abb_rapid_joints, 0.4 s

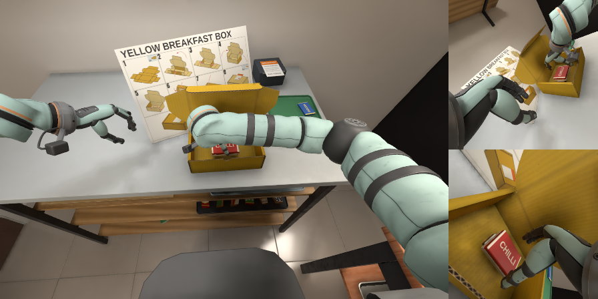R joints 69 24 -69 97 74 -129 116, 490 -35 927, 0 -34 -94, 100 2 -1, 81, tips 12 -9 104, 18 85 105, 3 87 105. L joints 129 85 -146 126 36 -1 78, 438 218 1038, 6 -28 -96, -81 55 -22, 28, tips 13 -19 105, 18 -60 105, 3 -60 105. Torso joints 285. Base. Camera 112 -4 1404, 58 -4 -81, -7 -100 1
T_ROB_R: MoveAbsJ [69.1,23.6,-68.9,97.3,73.8,-128.8,116.4], vmax, fine, tool0;
T_ROB_R: g_MoveTo 80.6;
T_ROB_R: Set_thumb [12.2,-8.5,103.7];
T_ROB_R: Set_index [18.1,85.3,104.9];
T_ROB_R: Set_middle [3.0,87.4,105.2];
T_ROB_L: MoveAbsJ [128.8,85.4,-145.5,125.8,36.4,-0.9,78.2], vmax, fine, tool0;
T_ROB_L: g_MoveTo 27.8;
T_ROB_L: Set_thumb [12.6,-19.4,104.8];
T_ROB_L: Set_index [17.7,-59.5,105.3];
T_ROB_L: Set_middle [3.2,-60.0,105.5];
Set_torso [285.3];
Set_base [0.0,0.0,0.0];

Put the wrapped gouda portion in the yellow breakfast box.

T_ROB_R: MoveAbsJ [72.7,26.8,-66.4,104.2,86.2,-139.1,124.4], vmax, fine, tool0;
T_ROB_R: Set_thumb [12.3,-9.4,103.5];
T_ROB_R: Set_index [18.1,87.7,105.0];
T_ROB_R: Set_middle [3.1,88.4,105.1];
T_ROB_L: MoveAbsJ [128.8,85.4,-145.5,125.8,36.5,-1.0,78.2], vmax, fine, tool0;
T_ROB_L: g_MoveTo 27.5;
T_ROB_L: Set_thumb [12.3,-19.8,104.3];
T_ROB_L: Set_index [17.7,-60.3,105.4];
T_ROB_L: Set_middle [3.2,-60.2,105.5];
